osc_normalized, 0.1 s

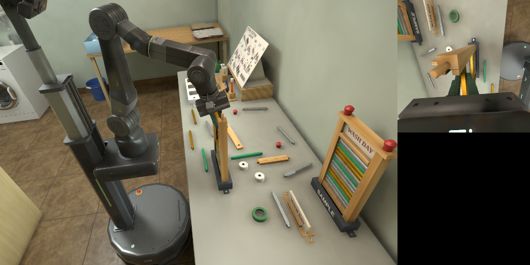R 471 -230 293, 23 0 -97, -97 0 -23, 14. Base. Camera 361 -923 814, 3 79 -62, 99 -11 -9

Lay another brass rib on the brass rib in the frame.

[0.000, 0.000, -0.122, 0.000, 0.000, 0.000, 0.99, 0.000, 0.000, 0.000]
